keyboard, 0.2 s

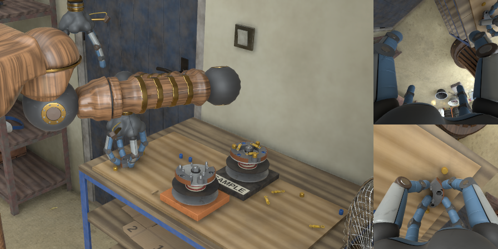R -189 869 1536, 0 100 0, -48 -1 88, 50, tips 0 -33 179, 33 1 178, 0 36 179, -28 -1 177. L -387 587 1788, 0 100 0, 87 0 -50, 195, tips 0 110 179, 110 0 179, 0 -110 179, -110 0 179. Camera 900, 1 43 90, 100 -2 0

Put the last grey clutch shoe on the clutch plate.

R> d4 r15 s3 e1 x15
